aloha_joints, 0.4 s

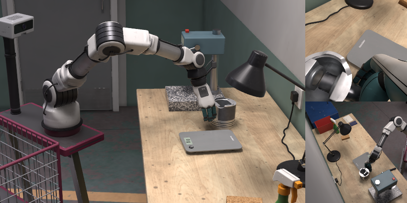R joints 99 46 68 101 114 -58 -58, 643 -601 68, 44 20 -87, -47 -77 -42, 45, tips 14 17 124, 21 77 125, 4 76 125, -12 73 122. Camera -971 -1700 894, 70 61 -37, 66 -75 1
[1.723, 0.805, 1.181, 1.769, 1.998, -1.017, -1.005, 0.47, 0.014, 0.017, 0.124, 0.021, 0.077, 0.125, 0.004, 0.076, 0.125, -0.012, 0.073, 0.122]

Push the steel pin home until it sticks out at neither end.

[1.750, 0.788, 1.186, 1.811, 1.983, -0.968, -0.956, 0.49, 0.015, 0.015, 0.124, 0.021, 0.078, 0.125, 0.004, 0.079, 0.125, -0.012, 0.078, 0.122]
